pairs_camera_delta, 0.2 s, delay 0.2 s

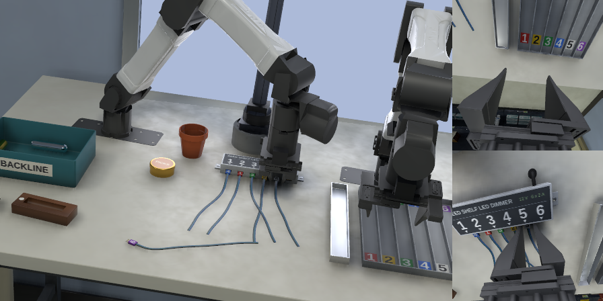R 103 53 1527, -9 86 51, 99 15 -8, 21. L 274 105 1238, -9 88 47, 98 17 -14, 75. Camera 750, 10 -88 -46

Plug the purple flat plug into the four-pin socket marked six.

R: position x=-1 y=-11 z=-10 rotation rx=+0.3 ry=-2.2 rz=-1.2 | L: position x=+0 y=+0 z=+0
